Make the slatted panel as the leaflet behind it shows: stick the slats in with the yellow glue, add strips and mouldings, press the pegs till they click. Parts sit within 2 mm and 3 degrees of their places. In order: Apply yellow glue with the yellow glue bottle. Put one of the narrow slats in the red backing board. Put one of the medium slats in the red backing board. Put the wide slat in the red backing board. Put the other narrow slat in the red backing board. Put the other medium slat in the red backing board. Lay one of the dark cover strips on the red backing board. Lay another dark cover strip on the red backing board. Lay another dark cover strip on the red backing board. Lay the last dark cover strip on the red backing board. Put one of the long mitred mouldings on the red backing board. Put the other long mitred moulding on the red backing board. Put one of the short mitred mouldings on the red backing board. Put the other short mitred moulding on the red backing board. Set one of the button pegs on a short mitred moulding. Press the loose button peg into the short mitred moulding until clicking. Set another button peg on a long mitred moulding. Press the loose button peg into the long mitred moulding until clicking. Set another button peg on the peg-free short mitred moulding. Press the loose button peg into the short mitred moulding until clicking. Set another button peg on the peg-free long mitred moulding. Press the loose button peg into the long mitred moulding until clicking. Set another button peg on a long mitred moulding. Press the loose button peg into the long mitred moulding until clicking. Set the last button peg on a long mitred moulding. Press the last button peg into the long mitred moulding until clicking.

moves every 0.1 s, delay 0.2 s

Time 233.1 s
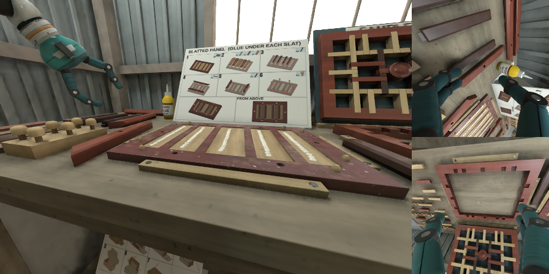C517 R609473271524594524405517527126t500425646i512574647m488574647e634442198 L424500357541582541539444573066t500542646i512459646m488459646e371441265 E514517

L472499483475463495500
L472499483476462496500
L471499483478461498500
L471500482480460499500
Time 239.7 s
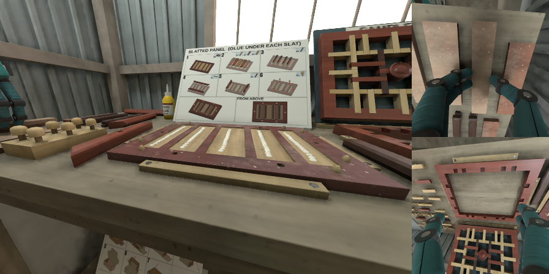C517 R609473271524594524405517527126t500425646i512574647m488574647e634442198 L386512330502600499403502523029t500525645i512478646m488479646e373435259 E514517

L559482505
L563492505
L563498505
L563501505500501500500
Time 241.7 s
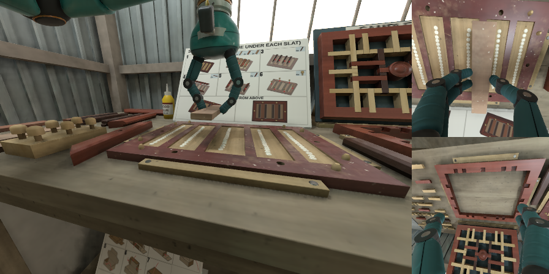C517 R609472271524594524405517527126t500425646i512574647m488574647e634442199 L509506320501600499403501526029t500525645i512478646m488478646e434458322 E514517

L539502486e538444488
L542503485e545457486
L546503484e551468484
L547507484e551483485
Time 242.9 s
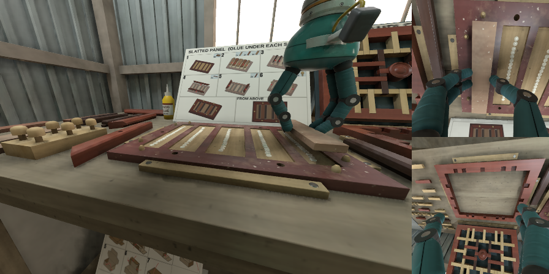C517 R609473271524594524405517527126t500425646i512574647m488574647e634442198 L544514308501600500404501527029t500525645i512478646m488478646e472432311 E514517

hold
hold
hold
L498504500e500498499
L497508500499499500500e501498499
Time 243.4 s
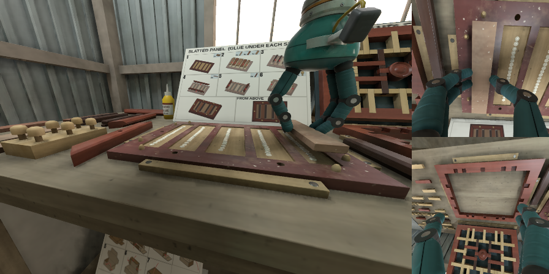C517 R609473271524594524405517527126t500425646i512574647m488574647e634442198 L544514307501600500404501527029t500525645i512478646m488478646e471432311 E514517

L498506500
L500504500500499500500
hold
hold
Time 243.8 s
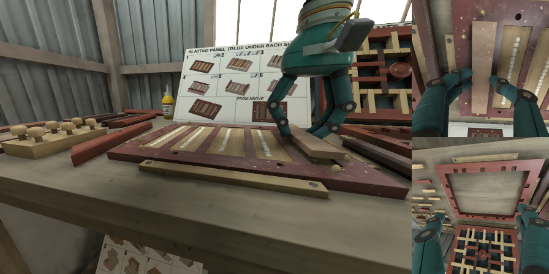C517 R609473271524594524405517527126t500425646i512574647m488574647e634442198 L543516308501600499403501526029t500525645i512478646m488478646e472432311 E514517

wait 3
Lt500495499i500504499m500504499
Lt500501500i500501500m500501500
Lt500501500i500498500m500498500
Lt500502500i500497500m500497500
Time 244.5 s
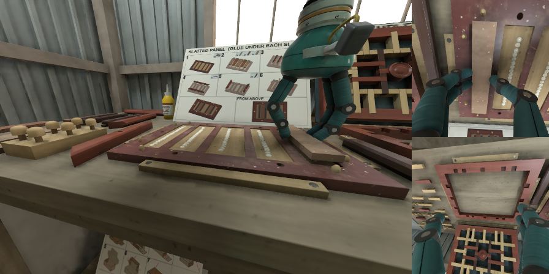C517 R609473271524594524405517527126t500425646i512574647m488574647e634442198 L543517307501600499403501525030t500525645i512478647m488478647e472432311 E514517

Li500497500m500497500
Li500497500m500497500
hold
hold
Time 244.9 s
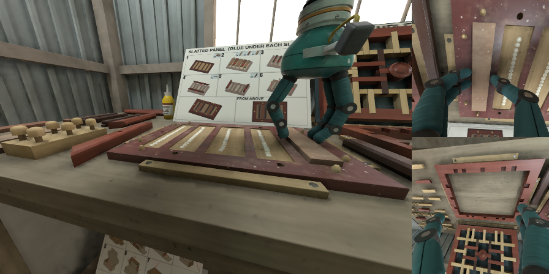C517 R609473271524594524405517527126t500425646i512574647m488574647e634442198 L543516307501600499403501525036t500528645i512475647m488475647e472432311 E514517

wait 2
L496488501500501500500t500508500i500492500m500492500
L489476502500504500500
L470474505500511500500
L450479509500519500500
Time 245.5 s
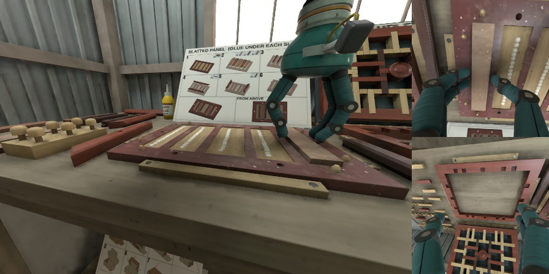C517 R609473271524594524405517527126t500425646i512574647m488574647e634442198 L542513308501600499404501526044t500531646i512470647m488470647e469429310 E514517

L438485511500525500500
L434491512501528500500
L434496511500530501500
L434497511500532501500e435507494
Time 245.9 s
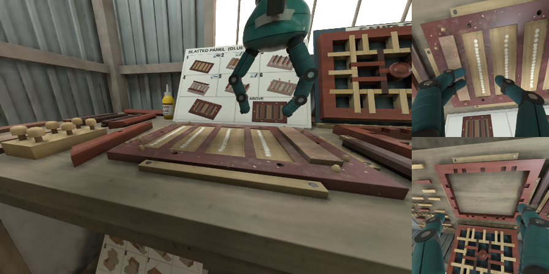C517 R609473271524594524405517527126t500425646i512574647m488574647e634442198 L521505312501600499416502554052t500535645i512466647m488466647e443427313 E514517

L434498512500534501500e436508488
L434498512501535501500e437511483
L434498511501536501500e439512477
L434498511500538501500
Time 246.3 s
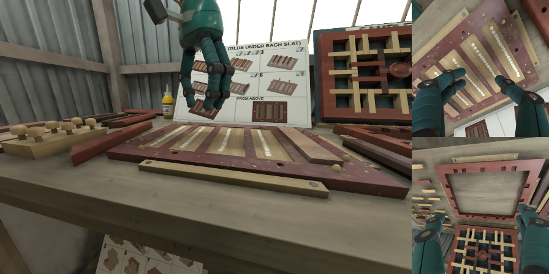C517 R609473271524594524405517527126t500425646i512574647m488574647e634442198 L492503317501600499450501587052t500535645i512466647m488466647e414430308 E514517

L434498512500539502500
L434498512500540502500
L434498511500540501500
L434498511500540501500
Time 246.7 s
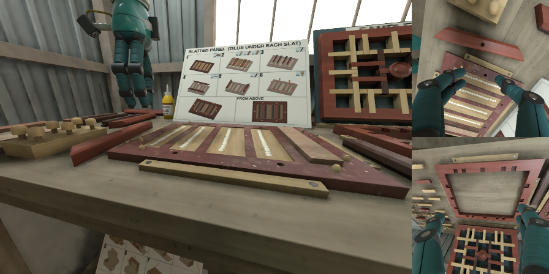C517 R609473271524594524405517527126t500425646i512574647m488574647e634442198 L464502322500600500504500600052t500535645i512466647m488466647e390438295 E514517

L434498512501540501500
L434498512500539501500
L434498511500538501500
L434498511500538501500
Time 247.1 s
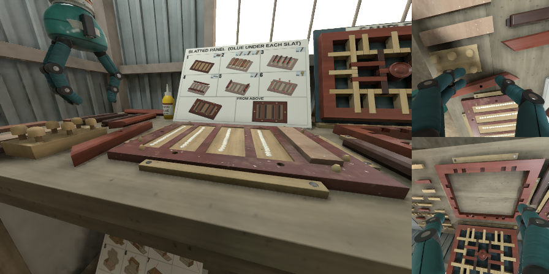C517 R609473271524594524405517527126t500425646i512574647m488574647e634442198 L435501327500600500559500581052t500535645i512466647m488466647e376444278 E514517

L435498511500537501500
L434498512500535501500e491509481
L434498512500533501500
L435500511501532501500
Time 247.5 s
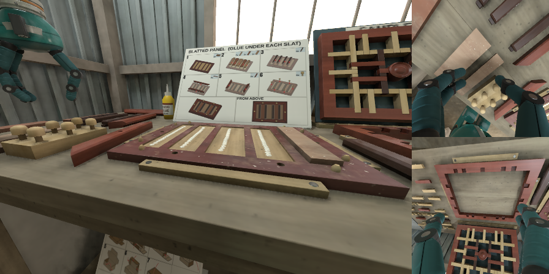C517 R609473271524594524405517527126t500425646i512574647m488574647e634443198 L407500333500600499592501539052t500535645i512466647m488466647e370448266 E514517

L437502510501529501500
L442504510500525501500
L453508509500519501500
L466511507500513501500
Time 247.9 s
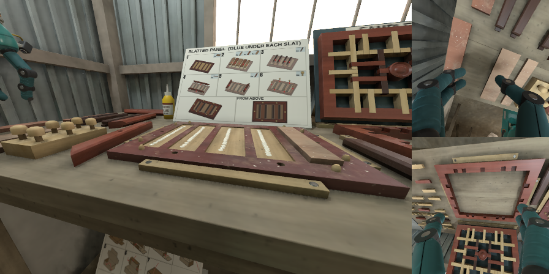C517 R609473271524594524405517527126t500425646i512574647m488574647e634442198 L379500337500600500600500496052t500535645i512466647m488466647e369449263 E514517

L481511504500508501500
L493510502501504501500
L499507501
L500504500
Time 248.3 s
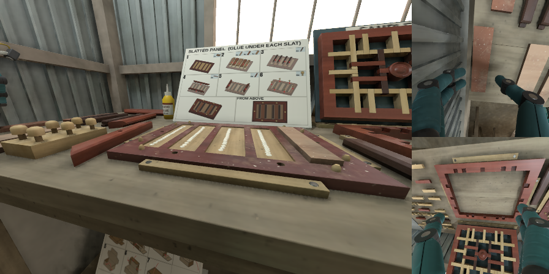C517 R609473271524594524405517527126t500425646i512574647m488574647e634442198 L366505340499600500598501479052t500535645i512466647m488466647e369448265 E514517

hold
hold
hold
L502511502500501500500
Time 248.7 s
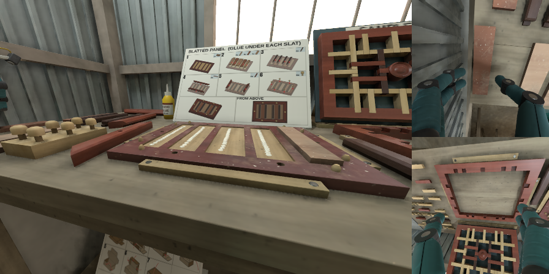C517 R609473271524594524405517527126t500425646i512574647m488574647e634442198 L366506340499600500598501478052t500535645i512466647m488466647e369448264 E514517

L504522503
L504528503
L502526502
L501520501
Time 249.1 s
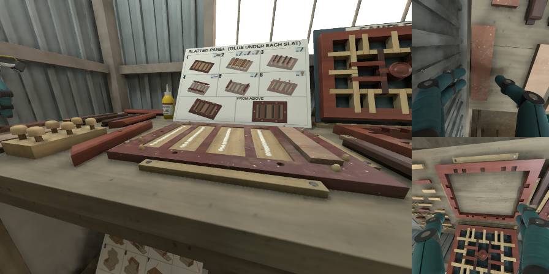C517 R609473271524594524405517527126t500425646i512574647m488574647e634442198 L368514341499600500597501477052t500535645i512466647m488466647e369448266 E514517

L500512500500501500500
L500507500
L500503500
hold
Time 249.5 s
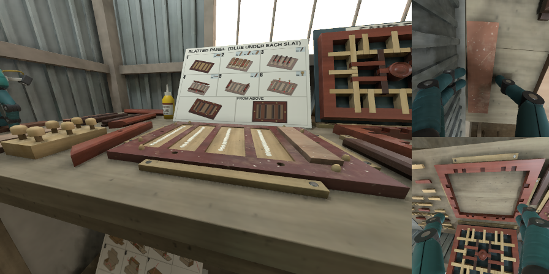C517 R609473271524594524405517527126t500425646i512574647m488574647e634442198 L368520341499600500597501477052t500535645i512466647m488466647e370448267 E514517

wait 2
Lt500495500i500505500m500505500
hold
Li500505500m500505500
L499502501t500495500i500505500m500505500
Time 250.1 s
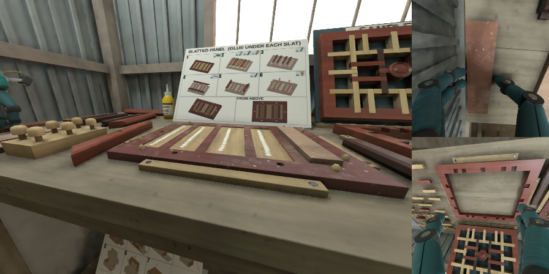C517 R609473271524594524405517527126t500425646i512574647m488574647e634442199 L368520341499600500597501476047t500533645i512469647m488469647e370448267 E514517

Li500501500m500501500
Lt500495500
hold
Lt500495500
Lt500498499i500503499m500503499
Lt500494499i500506499m500506499
Lt500490498i500509498m500509498
Lt500489498i500510498m500510498
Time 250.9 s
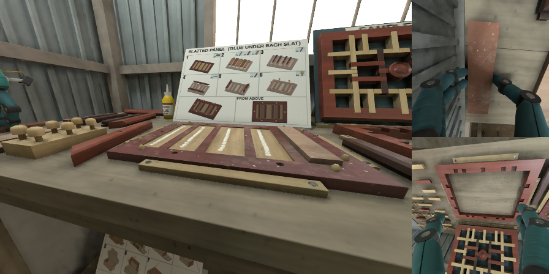C517 R609473271524594524405517527126t500425646i512574647m488574647e634442199 L368520341499600500597501477043t500530645i512470647m488470647e370448267 E514517

Lt500489498
Li500510498m500510498
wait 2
L503490499
L511478498
L531473495
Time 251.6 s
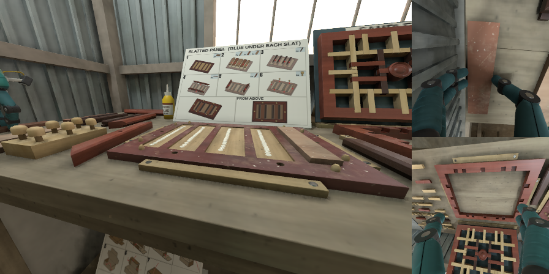C517 R609473271524594524405517527126t500425646i512574647m488574647e634443198 L368520341499600500597501477040t500528645i512471647m488471647e370448267 E514517

L551476491
L562483489
L565489489
L566493489
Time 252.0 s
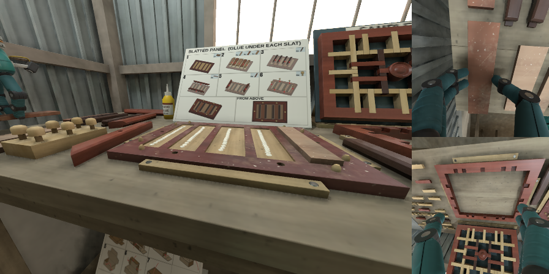C517 R609473271524594524405517527126t500425646i512574647m488574647e634442199 L384510338498600501597502477040t500529646i512472647m488472647e369447264 E514517

L567495488
L567496488
L567496488
L567495489
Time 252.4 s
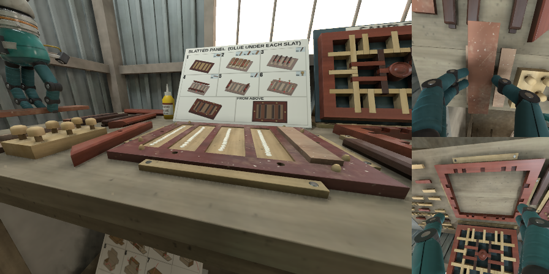C517 R609473271524594524405517527126t500425646i512574647m488574647e634442199 L412507333498600500597502477040t500529646i512472647m488472647e372446271 E514517

L567495489500500499500e522492536
L566496488e527488537
L567495488500501499500e533486539
L567496488
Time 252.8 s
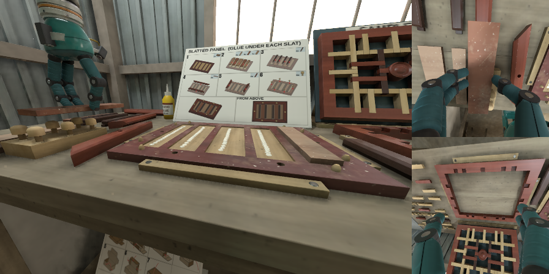C517 R609473271524594524405517527126t500425646i512574647m488574647e634442199 L441505328498600500597502477040t500529646i512472647m488472647e381442287 E514517

L567496489
L567496489e549487536
L567495488500500498500
L566495488
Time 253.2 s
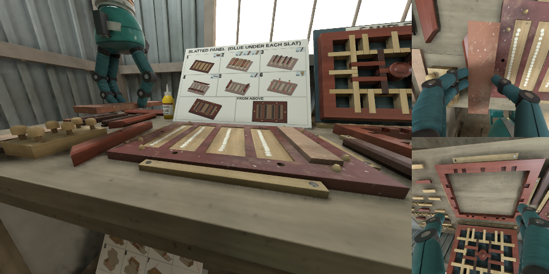C517 R609473271524594524405517527126t500425646i512574647m488574647e634442198 L469503322498600500597502476040t500529646i512472647m488472647e401437304 E514517

L566496488
L566498488e564492518
L567501489e565495513
L564507489e563501509
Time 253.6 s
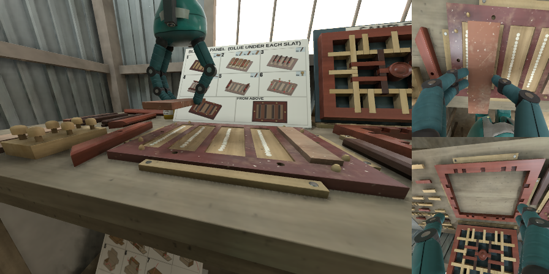C517 R609473271524594524405517527126t500425646i512574647m488574647e634442199 L498502317499600500597501476040t500529646i512472647m488472647e427434314 E514517

L557513489e557505505
L543519492e543509503
L527522496e528511502
L513520499
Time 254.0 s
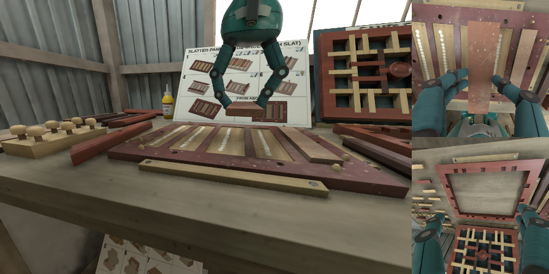C517 R609473271524594524405517527126t500425646i512574647m488574647e634442198 L524506312499600500597501476040t500529646i512472647m488472647e452436317 E514517

L505514500
L500508500
L499504500
hold
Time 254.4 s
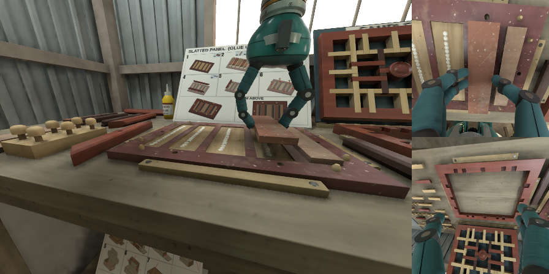C517 R609473271524594524405517527126t500425646i512574647m488574647e634442198 L529513311499600500597501476040t500529646i512472647m488472647e456439318 E514517

hold
hold
L501503501
L502506502500501499500
L502507501
